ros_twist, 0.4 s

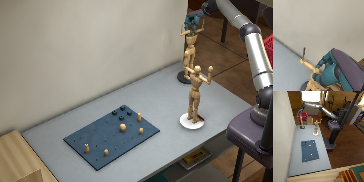R 760 -191 339, -6 36 -93, 98 22 3, 7, tips 15 31 125, 15 61 126, 7 45 63, -10 42 56, -22 42 51. Base. Camera -703 1328 1517, 62 -49 -61, -62 -79 0

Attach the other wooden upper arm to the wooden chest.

twist: {linear: {x: 0.000, y: 0.001, z: -0.013}, angular: {x: 0.00, y: 0.00, z: 0.00}}
gripper: {position: 0.000}
thumb: {thumb_x: 0.000, thumb_y: 0.000, thumb_z: 0.000}
index: {index_x: 0.000, index_y: 0.000, index_z: 0.000}
middle: {middle_x: 0.000, middle_y: 0.000, middle_z: 0.000}
ring: {ring_x: 0.000, ring_y: 0.000, ring_z: 0.000}
little: {little_x: 0.000, little_y: 0.000, little_z: 0.000}
cmd_vel: {linear: {x: 0.000, y: 0.000}, angular: {z: 0.000}}
